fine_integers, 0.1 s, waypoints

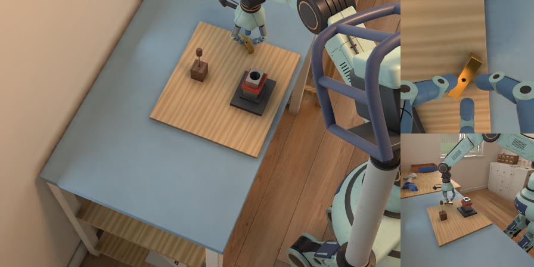R 591 -126 834, -1 0 -100, -23 -97 0, 26, tips 0 -22 146, 17 10 145, -19 11 145. Base. Camera -162 729 2392, 35 -30 -89, -68 -74 -2
59144,-12553,83364,-31190,3569,190,2632,0,-2162,14555,1743,982,14532,-1897,1085,14539,0,0,0

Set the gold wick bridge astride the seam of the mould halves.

59138,-12536,83378,-31242,3475,135,3157,0,-2447,14709,2027,1201,14662,-2093,1138,14673,-77,8,2
